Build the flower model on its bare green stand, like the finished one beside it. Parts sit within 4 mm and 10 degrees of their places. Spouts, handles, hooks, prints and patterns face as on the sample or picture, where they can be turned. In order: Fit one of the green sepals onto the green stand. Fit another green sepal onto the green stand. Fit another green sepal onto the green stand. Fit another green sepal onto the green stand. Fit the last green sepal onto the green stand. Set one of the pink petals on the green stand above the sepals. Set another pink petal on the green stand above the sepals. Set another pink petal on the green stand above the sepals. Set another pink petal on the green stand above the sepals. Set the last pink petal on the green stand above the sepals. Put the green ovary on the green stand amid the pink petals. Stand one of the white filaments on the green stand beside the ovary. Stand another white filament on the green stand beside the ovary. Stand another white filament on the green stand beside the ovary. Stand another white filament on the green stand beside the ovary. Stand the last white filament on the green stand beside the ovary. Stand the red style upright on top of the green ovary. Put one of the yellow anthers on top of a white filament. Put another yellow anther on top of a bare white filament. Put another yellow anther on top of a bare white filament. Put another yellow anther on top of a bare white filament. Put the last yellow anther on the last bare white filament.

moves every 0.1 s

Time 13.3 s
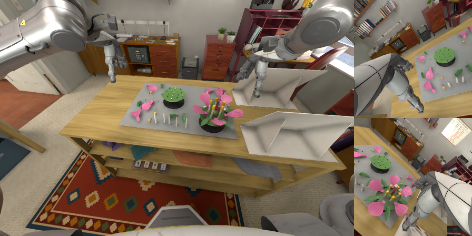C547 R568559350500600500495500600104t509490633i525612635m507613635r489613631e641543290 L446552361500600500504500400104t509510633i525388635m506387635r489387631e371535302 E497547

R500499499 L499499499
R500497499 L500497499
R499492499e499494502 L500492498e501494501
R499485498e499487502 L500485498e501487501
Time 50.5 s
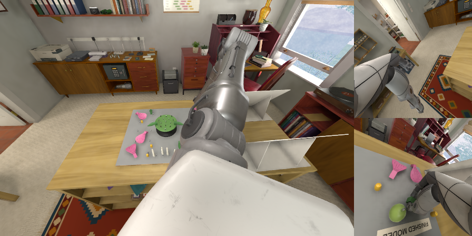C545 R556665405500600500549500587007t516534634i516568635m507547580r489543571e557531372 L359553245500600500590500456104t509510633i525388635m506387635r489387631e376536150 E435545

Rt501504500i501495500
Ri501495500
Rt500504499i501495499
Rt501515495i502484494m500500498r500500498
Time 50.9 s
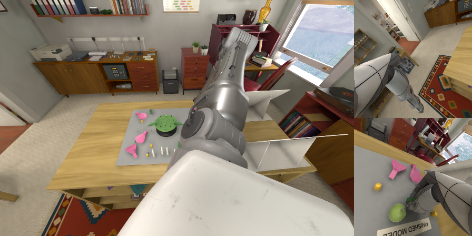C545 R556665405500600500549500587004t516536634i517565636m507547580r489543571e557530372 L359553245500600500590500456104t509510633i525388635m506387635r489387631e376536151 E435545

Rt503526489i505474488m500500496r500500497
Rt503530487i505472486r500500497
R501496499t503530487i505472487m500500497r500500497
R501485499t503530488m500500497r500500497
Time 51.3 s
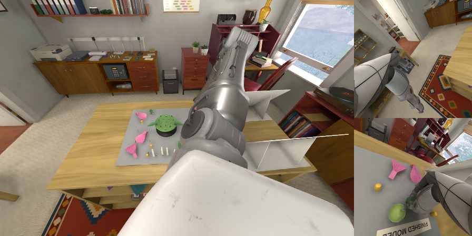C545 R556664405500600500549500587002t516537634i519564635m507547576r489543567e557530372 L359553245500600500590500456104t509510633i525388635m506387635r489387631e376536150 E435545

R500474498t503529488i504472487m500500497r500500497
R494470498501493500500t503529487m500500497r500501497
R488472498502486500500t504529487m500500497r500501497
R481479498502483499500t504529487m500500497r500501497
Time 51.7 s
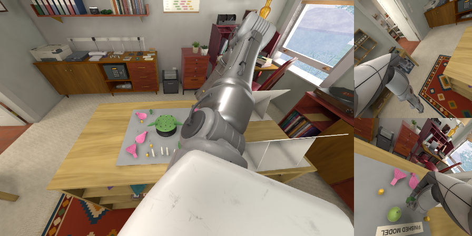C545 R553653405500600502540498592002t516537634i518564635m507547572r489544563e563521367 L359553245500600500590500456104t509510633i525388635m506387635r489387631e376536151 E435545

R476485499502482498500t503529488m500500497
R473489500502482498500t503528488i505471486m500501497r500501498
R472490499502482499500t503529488
R471491499502482499500t504529488r500502499
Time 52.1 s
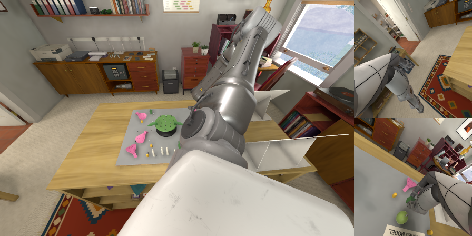C545 R540647406502600505510495599002t516537634i517564635m507548568r489546561e565518364 L359553245500600500590500456104t509510633i525388635m506387635r489387631e376536151 E435545

R472492498502482498500t503529488
R472493498502482498500t503529488
R472493499501482498500t504529487
R471493499501482498500t504529487
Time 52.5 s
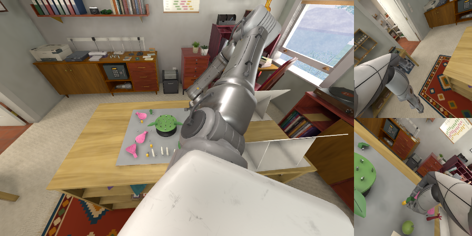C545 R528645406505600508483493598002t516537634i517564635m507548568r489547560e564517365 L359553245500600500590500456104t509510633i525388635m506387635r489387631e376536151 E435545

R472493499502482498500t504529488
R472493498502482498500t504529488
R471492498501482498500t504529488
R471492499501482497500t504529488
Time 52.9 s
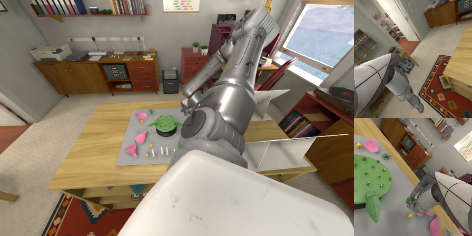C545 R515642406506599511457492590002t516537634i517564635m507548568r489547560e564517365 L359553245500600500590500456104t509510633i525388635m506387635r489387631e376536151 E435545

R472492499501482497500t504529488
R472493499501482497500t504529487
R472493499501482497500t504529487
R472493499501482497500t504529488
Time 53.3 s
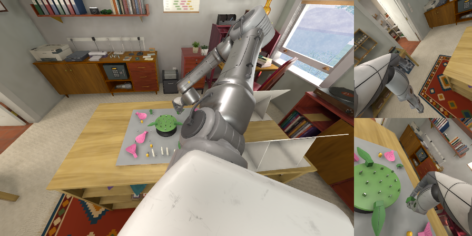C545 R503640406508599515434494575002t516537634i517564635m507548568r489547560e562518366 L359553245500600500590500456104t509510633i525388635m506387635r489387631e376536151 E435545

R472494499501483497500t504529488
R474496499500484497500t504529488
R478500499500486498500t504529488
R487506499500491499500t504529488
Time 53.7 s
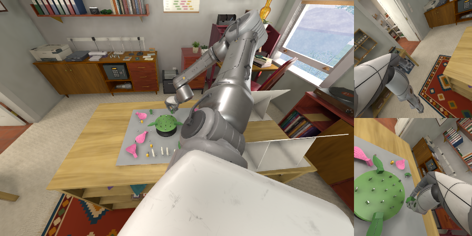C545 R493639407509598517419497559002t516537634i517564635m507548568r489547560e560520368 L359553245500600500590500456104t509510633i525388635m506387635r489387631e376536151 E435545

R496511498t504529488
R500507498500499500500t504529488
R501502498t504529487
Rt504529488
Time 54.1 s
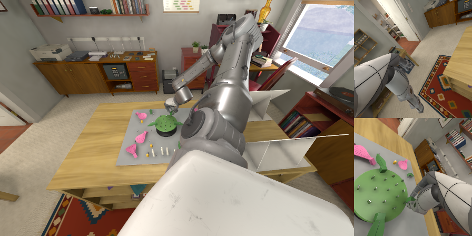C545 R492642406509598517418498557002t516537634i517564635m507548568r489547560e558523370 L359553245500600500590500456104t509510633i525388635m506387635r489387631e376536150 E435545

Rt504529488
Rt504529488
Rt504529488
R501500499t504529488
R502502499t504529488
R502503499t504529488
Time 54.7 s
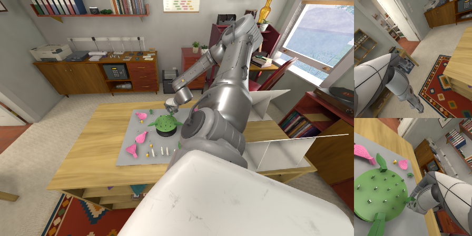C545 R492643407509598517418498557002t516537634i517564635m507548568r489547560e558523370 L359553245500600500590500456104t509510633i525388635m506387635r489387631e376536151 E435545

R501502499t504529488
R501502499t504529488
R501504499t504529488
R500504498t504529488
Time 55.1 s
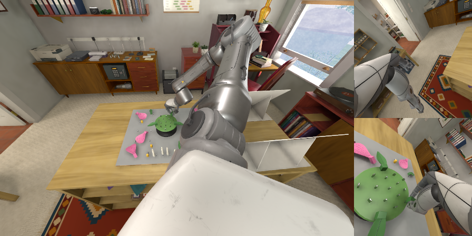C545 R492645407509598517418498557002t516537634i517564635m507548568r489547560e557524371 L359553245500600500590500456104t509510633i525388635m506387635r489387631e376536151 E435545

R500501498t504529488
Rt504529488
Rt504529488
Rt504529488
Rt504529488
Rt504529488
Rt504529488
Rt504529488
Rt504529488
Rt504529488
Rt504529488
R501500498t504529488
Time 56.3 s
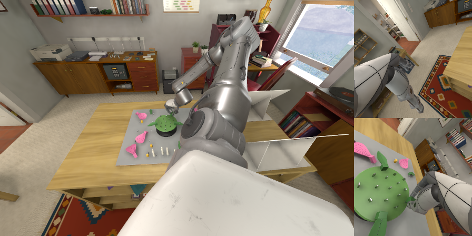C545 R492645407509598517418498557002t516537634i517564635m507548568r489547560e557525371 L359553245500600500590500456104t509510633i525388635m506387635r489387631e376536151 E435545

R501504497503502499500t504529488
R501507497505503499500t504529488
R500509498504503499500t504529488
R501509498t504529488
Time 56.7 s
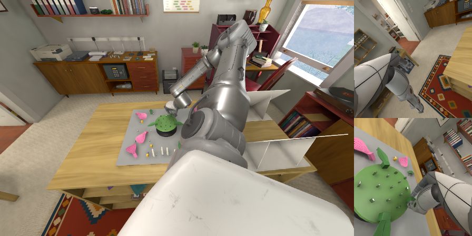C545 R492648407511597521420496560002t516537634i517564635m507548568r489547560e556527373 L359553245500600500590500456104t509510633i525388635m506387635r489387631e376536151 E435545

R502508499t504529488
R502508499t504529488
Rt504529488
Rt503529488
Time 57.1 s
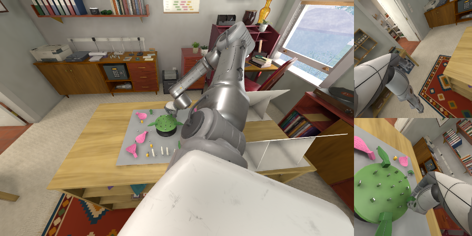C545 R492649407511597522420495560002t516538634i517564635m507548568r489547560e555528374 L359553245500600500590500456104t509510633i525388635m506387635r489387631e376536151 E435545

Rt503528488
Rt503529488
R502506499t502522492i504478491
R501502499t500508498i501492498
R501499498t500499500i499500500
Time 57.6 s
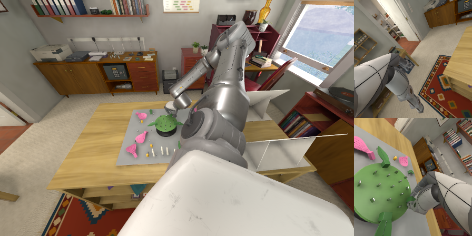C545 R492648407511597522420496560003t516537634i518565635m507548568r489547560e555528373 L359553245500600500590500456104t509510633i525388635m506387635r489387631e376536151 E435545

R501499498i499500500
Rt500499500i500500499
R501499499
R501498499t500498500i500502500
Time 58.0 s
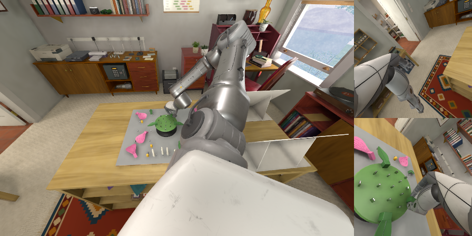C545 R492648406511597521420496560006t516535634i517567635m507548568r489547560e555527373 L359553245500600500590500456104t509510633i525388635m506387635r489387631e376536151 E435545

R501496499t499493500i500507500m500500502r500499503
R500493499t498489500i499511500m500497505r500497506
R500488499500502501500t499492500i500507500m500499507r500497507
R500483499501506502500i500503500m500500507r500498507
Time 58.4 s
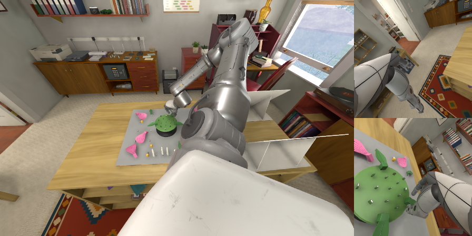C545 R492645406511597521422495562020t514525634i516576635m507546574r489544567e556526371 L359553245500600500590500456104t509510633i525388635m506387635r489387631e376536150 E435545

R498482500501512504500m499501506
R495484501501516505500m499500504r500500503
R491488504502517505500
R488492506502517505500m500500502
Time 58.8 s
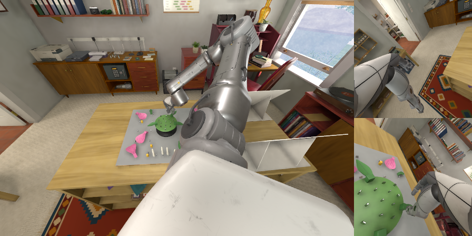C545 R489639408508597521439489578020t514525634i517577635m506546579r489543571e556524371 L359553245500600500590500456104t509510633i525388635m506387635r489387631e376536151 E435545

R486496507501518505500
R486498507501518505500
R486500506501518504500e482514510
R487502506502518504500e479514511
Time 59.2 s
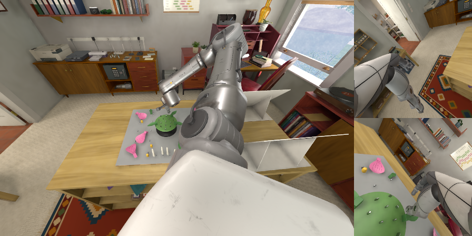C545 R483638412507598520463484591020t514525634i517577635m507546580r489543571e551529375 L359553245500600500590500456104t509510633i525388635m506387635r489387631e376536151 E435545

R485502507502517505500
R486503506501517505500
R487504506501518504500
R487505507501518504500
